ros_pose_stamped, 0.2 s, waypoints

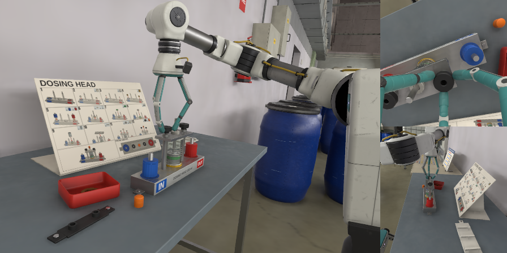R 524 -3 163, 0 -5 -100, 76 65 -3, 30, tips 0 -22 200, 20 11 200, -17 10 200. Base. Camera 113 584 308, 48 -85 -19, -86 -51 9
pose: {position: {x: 0.5241, y: -0.0031, z: 0.1629}, orientation: {x: 0.417, y: 0.909, z: -0.023, w: 0.012}}
gripper: {position: 0.0302}
thumb: {thumb_x: 0.0000, thumb_y: -0.0225, thumb_z: 0.1995}
index: {index_x: 0.0197, index_y: 0.0112, index_z: 0.2000}
middle: {middle_x: -0.0167, middle_y: 0.0100, middle_z: 0.2001}
base: {forward: 0.0000, left: 0.0000, turn_left: 0.000}

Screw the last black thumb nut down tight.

pose: {position: {x: 0.5242, y: -0.0032, z: 0.1627}, orientation: {x: 0.513, y: 0.858, z: -0.020, w: 0.015}}
gripper: {position: 0.0132}
thumb: {thumb_x: 0.0000, thumb_y: -0.0153, thumb_z: 0.1981}
index: {index_x: 0.0096, index_y: 0.0056, index_z: 0.1970}
middle: {middle_x: -0.0092, middle_y: 0.0054, middle_z: 0.1970}
base: {forward: 0.0000, left: -0.0002, turn_left: 0.000}
